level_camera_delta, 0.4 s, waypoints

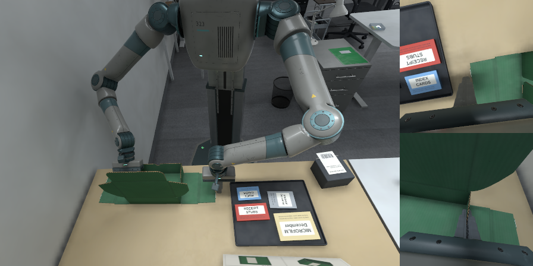R -403 863 412, -1 78 -63, -100 0 2, 2. L 10 857 412, 0 100 0, -100 0 5, 0. Base. Camera 883, -7 74 67, 100 9 0

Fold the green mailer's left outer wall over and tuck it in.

R501511501503500500498 L500518499500500500501 B500500500
